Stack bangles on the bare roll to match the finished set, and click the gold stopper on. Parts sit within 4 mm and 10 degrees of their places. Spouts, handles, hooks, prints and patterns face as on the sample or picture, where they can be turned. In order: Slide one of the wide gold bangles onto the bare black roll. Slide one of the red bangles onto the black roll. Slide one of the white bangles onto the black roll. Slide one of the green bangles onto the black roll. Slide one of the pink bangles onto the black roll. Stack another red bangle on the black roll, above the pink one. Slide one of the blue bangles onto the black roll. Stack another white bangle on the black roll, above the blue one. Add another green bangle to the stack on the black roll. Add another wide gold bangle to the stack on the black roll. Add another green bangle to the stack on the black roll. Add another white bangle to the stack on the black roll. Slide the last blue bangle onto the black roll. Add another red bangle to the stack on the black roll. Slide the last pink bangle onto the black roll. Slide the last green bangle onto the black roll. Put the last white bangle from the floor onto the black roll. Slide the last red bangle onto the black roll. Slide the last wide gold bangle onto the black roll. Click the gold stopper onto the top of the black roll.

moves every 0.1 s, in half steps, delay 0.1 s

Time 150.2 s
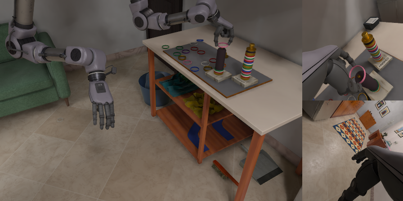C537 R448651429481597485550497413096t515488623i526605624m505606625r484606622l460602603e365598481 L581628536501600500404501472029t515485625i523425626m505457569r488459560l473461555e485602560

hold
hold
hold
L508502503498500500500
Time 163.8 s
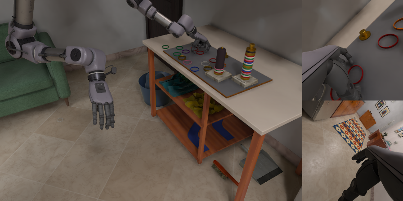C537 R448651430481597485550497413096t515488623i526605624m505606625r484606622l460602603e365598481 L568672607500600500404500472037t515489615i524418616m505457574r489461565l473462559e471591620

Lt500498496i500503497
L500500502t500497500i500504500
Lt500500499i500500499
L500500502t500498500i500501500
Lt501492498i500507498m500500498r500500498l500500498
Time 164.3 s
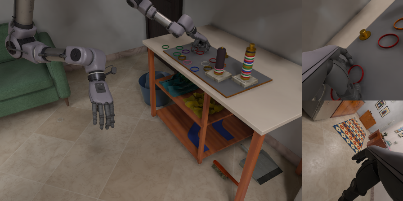C537 R448651430481597485550497413096t515488623i526605624m505606625r484606622l460602603e365598481 L568672607500600500404500472034t515487614i524420615m505457574r489460566l473463560e471591620

Lt500501499i500499499m500500499r500500499l500500499
Lt500500499i500500499m500500501r500501500l500499500
Lt500497499i500503499m500500499r500500499l500500499
Lt500501500i500499500m500500501r500500501l500500501
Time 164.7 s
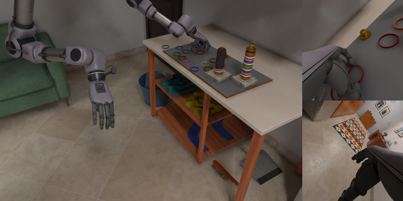C537 R448651430481597485550497413096t515488623i526605624m505606625r484606622l460602603e365598481 L568672607500600500404500472031t515486612i524421613m505457574r489460565l473462559e471591620

Lt500502499i500498499
hold
Li500499499
L500502502501500496500
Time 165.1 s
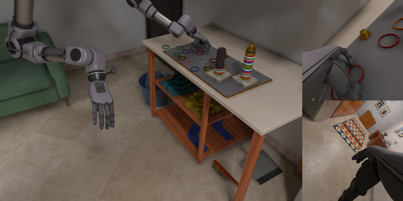C537 R448651430481597485550497413096t515488623i526605624m505606625r484606622l460602603e365598481 L568672607500600500404500472033t515486611i524421612m505457574r489460566l473462559e471591620

L500504502501500494500
hold
L500502500
hold
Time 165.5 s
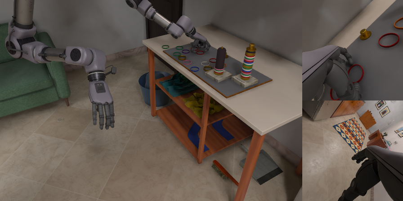C537 R448651430481597485550497413096t515488623i526605624m505606625r484606622l460602603e365598481 L567673607503600501404503472033t515487611i524421612m505457574r489460566l473462559e471591620

hold
L500504498500500502500
L500508498499500506500
hold
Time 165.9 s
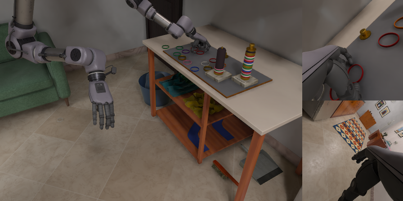C537 R448651430481597485550497413096t515488623i526605624m505606625r484606622l460602603e365598481 L568673607502600501404502472033t515487611i524421612m505457574r489460566l473462559e471591620

hold
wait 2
Lt500498498i500501498
Lt500495498i500505498
Lt500495498
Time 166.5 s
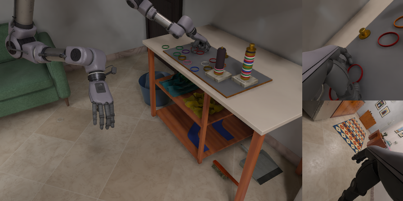C537 R448651430481597485550497413096t515488623i526605624m505606625r484606622l460602603e365598481 L568674607500600500404500472031t515486610i524422611m505457574r489460566l473462559e472591619

Lt500496499i500504499
Lt500499500i500500499
Lt501498500i500502499m500500497r500500497l500500498
hold
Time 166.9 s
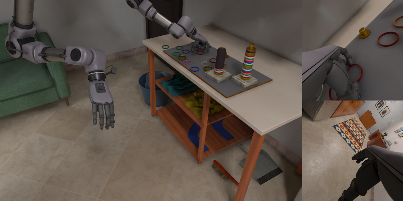C537 R448651430481597485550497413096t515488623i526605624m505606625r484606622l460602603e365598481 L568674607500600500404500472029t515484609i524424610m505457574r489460566l473462559e472591619

Lt501497499i500503499m500500497r500500497l500500497
Lm500500497r500500497
Lm500500497r500500497l500500498
Lt500495499i500504499m500500497l500500498
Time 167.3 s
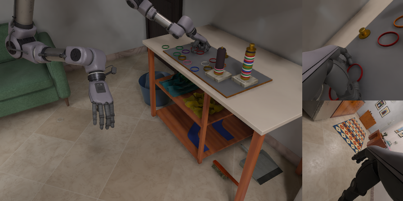C537 R448651430481597485550497413096t515488623i526605624m505606625r484606622l460602603e365598481 L568674607500600500404500472028t516483609i524424609m505457570r489460562l473462556e472591619

Lm500500497r500499498l500499498
L500502500m500499498
Ll500499499
hold
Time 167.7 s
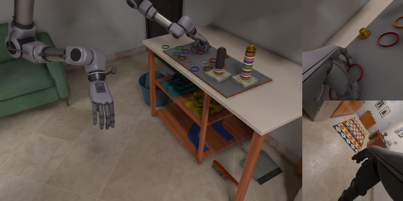C537 R448651430481597485550497413096t515488623i526605624m505606625r484606622l460602603e365598481 L568673607500600500404500472027t515482608i523425609m505456567r488459559l473462554e472591619

hold
Lt500498500i500502500
Lt501500500i500501500
Lt500501500i500499500
Lt500501500
Lt500501500i500498500
Lt500502500i500498501
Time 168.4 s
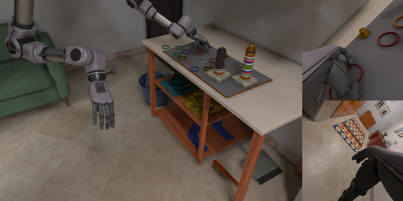C537 R448651430481597485550497413096t515488623i526605624m505606625r484606622l460602603e365598481 L568674607500600500404500472029t515483608i524424609m505456566r488459559l473461554e472591619

Lt500502500i500498502
Li500498502
Lt500501501i500500501m500500501r500500501l500500501
L500502500m500500502
hold
hold
Li500499500
L500504500
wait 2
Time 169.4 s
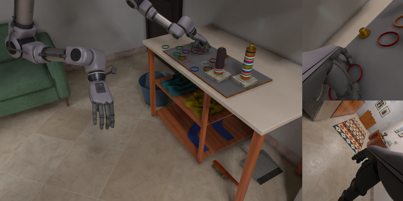C537 R448651430481597485550497413096t515488623i526605624m505606625r484606622l460602603e365598481 L568674607500600500404500472031t515486609i524423610m505456568r488459560l473461555e472592619

Lt501498500i500501500m500501506r500501506l500501505
Lt501494500i500505500
hold
Lt500499500i500501500
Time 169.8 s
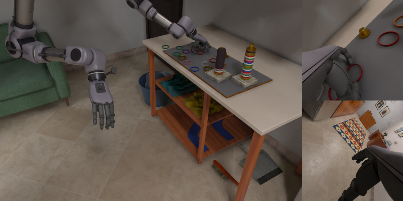C537 R448651430481597485550497413096t515488623i526605624m505606625r484606622l460602603e365598481 L568674607500600500404500472028t515484609i524424610m505457574r489460565l473462559e472592619

Lt500499499i500502499m500500499r500500499l500500499
Lt500498499m500500497r500500497l500500497
Lt500496499i500505499
Lm500500497r500500497
Lm500500497r500500497l500500498
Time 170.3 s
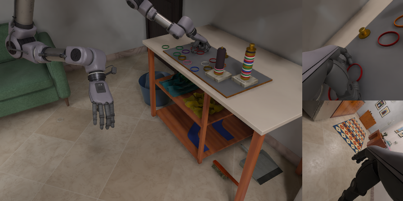C537 R448651430481597485550497413096t515488623i526605624m505606625r484606622l460602603e365598481 L568674607500600500404500472028t515483608i524424609m505457572r489460563l473462557e472592619

hold
hold
Lm500499498r500499499l500499499
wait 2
L498498500
L498492500
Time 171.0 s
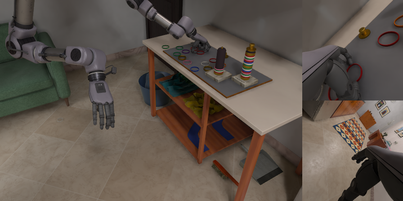C537 R448651430481597485550497413096t515488623i526605624m505606625r484606622l460602603e365598481 L568674607500600500404500472028t515483608i524424609m505456567r488459560l473461555e472592619

L500484500
L502478500
L502484500
L500494500
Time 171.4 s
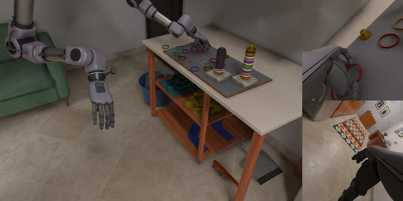C537 R448651430481597485550497413096t515488623i526605624m505606625r484606622l460602603e365598481 L568671607500600500404500472028t515483608i523425610m505456567r488459560l473461555e471590621

hold
hold
L500482498
L502462490
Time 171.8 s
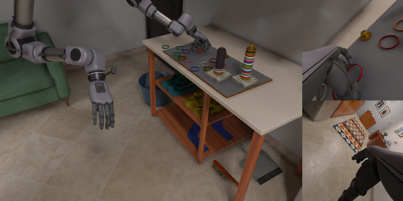C537 R448651430481597485550497413096t515488623i526605624m505606625r484606622l460602603e365598481 L568670607500600500404500472028t515483608i523425610m505456567r488459560l473461555e471590621

L506450467
L513448439
L516446420
L517444414
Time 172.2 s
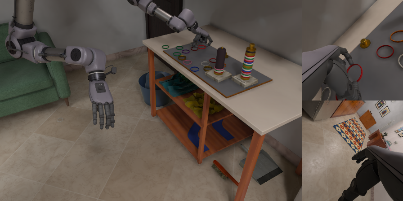C537 R448651430481597485550497413096t515488623i526605624m505606625r484606622l460602603e365598481 L569661601500600500404500472028t515483608i523425610m505456567r488459560l473461555e472589623

L517442414
L515444413
L515444413
L517446416
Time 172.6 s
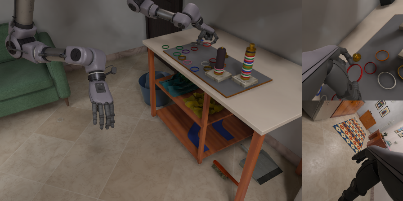C537 R448651430481597485550497413096t515488623i526605624m505606625r484606622l460602603e365598481 L572649582500600500404500472028t515483608i523425610m505456567r488459560l473461555e474595612

L517446416
L517444414
L515448413
L518452410
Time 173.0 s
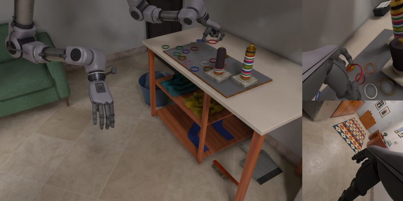C537 R448651430481597485550497413096t515488623i526605624m505606625r484606622l460602603e365598481 L575637565500600500404500472028t515483608i523425610m505456567r488459560l473461555e479602593

L518468410
L518478408
L515492415
L512502433
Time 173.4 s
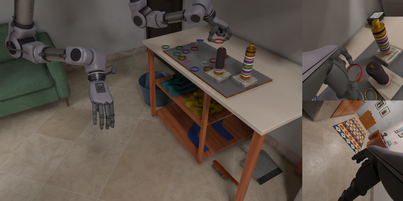C537 R448651430481597485550497413096t515488623i526605624m505606625r484606622l460602603e365598481 L579630545500600500404500472028t515483608i523425610m505456567r488459560l473461555e483603570

L506516465
L502522488
L500518500
hold
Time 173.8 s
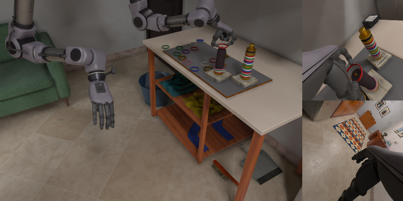C537 R448651430481597485550497413096t515488623i526605624m505606625r484606622l460602603e365598481 L581632536500600500404500472028t515483608i523425610m505456567r488459560l473461555e484602561

hold
hold
L500504502494500499500t502496500r500500499l500500499
L499510504486500498500m500500499
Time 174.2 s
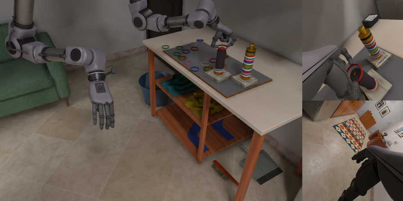C537 R448651430481597485550497413096t515488623i526605624m505606625r484606622l460602603e365598481 L581633536500600500404500472028t515483608i523425610m505456567r488459560l473461555e484602561

L497516504474500495500t501496500r500499499
L499520504467500494500r500499499
L499520504463498493500i500505499m500500499l500499499
L499520504461498493500
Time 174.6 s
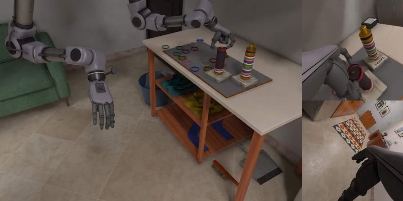C537 R448651430481597485550497413096t515488623i526605624m505606625r484606622l460602603e365598481 L581636536503599484404498472028t516483609i523425610m505456566r488458559l473461554e482604568

L500520502461498491500
L500520502463498493500
L500518502463498493500t501494499
L500520502463498493500
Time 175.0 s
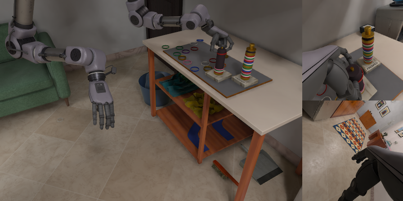C537 R448651430481597485550497413096t515488623i526605624m505606625r484606622l460602603e365598481 L581640535508590458404495472027t515483609i523426609m505456566r488458559l472460553e478604581

L498536500467498494500
L498552500470498495500
L500554498483500495500
L500556500
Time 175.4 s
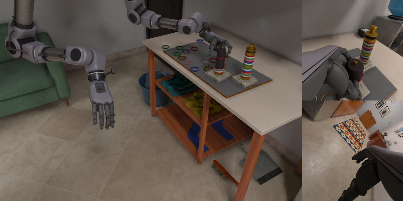C537 R448651430481597485550497413096t515488623i526605624m505606625r484606622l460602603e365598481 L581646535512577438404493472027t515483609i523426610m505456565r488458558l472460553e475603589

L500556498
L500552500
L500538500
L500522500
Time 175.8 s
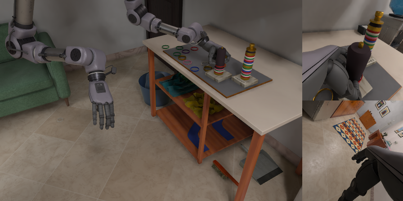C537 R448651430481597485550497413096t515488623i526605624m505606625r484606622l460602603e365598481 L581658535513575435404493473027t516482609i523426610m505456566r488458558l472460553e475604586

hold
hold
hold
hold
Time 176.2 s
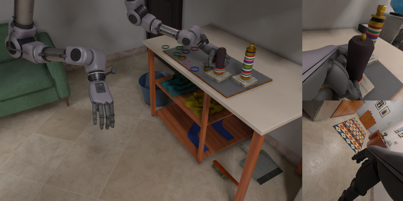C537 R448651430481597485550497413096t515488623i526605624m505606625r484606622l460602603e365598481 L581660535513575435404493473027t516483609i523426610m505456566r488458558l472460553e476604585

hold
hold
hold
Lt499495499i500505499
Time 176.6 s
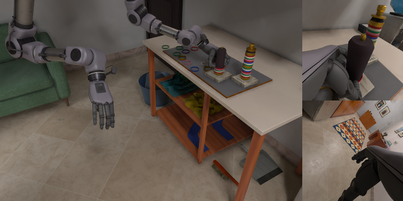C537 R448651430481597485550497413096t515488623i526605624m505606625r484606622l460602603e365598481 L581660535513575435404493473027t516483609i523426610m505456566r488458558l472460553e476604585

hold
hold
hold
hold
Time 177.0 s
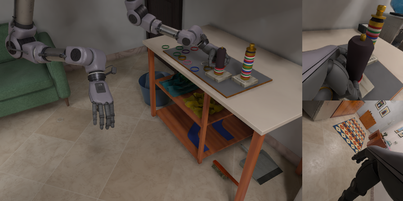C537 R448651430481597485550497413096t515488623i526605624m505606625r484606622l460602603e365598481 L581660535513575435404493473027t516483608i523426610m505456566r488458558l472460553e476604585

hold
hold
hold
hold
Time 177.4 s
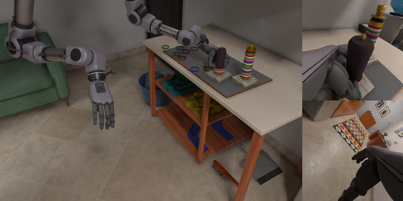C537 R448651430481597485550497413096t515488623i526605624m505606625r484606622l460602603e365598481 L581660535513575435404493473027t515483608i523426610m505456566r488458558l472460553e476604585

hold
hold
L498506500500498502500t500497499i500503499
L497506504t500499500i500501500
L491504519t500501500i500499500
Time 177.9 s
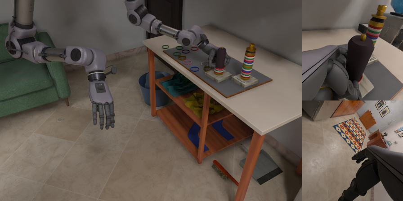C537 R448651430481597485550497413096t515488623i526605624m505606625r484606622l460602603e365598481 L581660535513575435404493472027t515483608i523426609m505456566r488458558l472460553e476604585

L481502539504500501500
L464502555514502502500t499501500i500498500
L451500556522502504500t500502500i500498500m500500501r500500501l500500501
L448504540529502507500t500503502i500497502m500501504r500501504l500501503
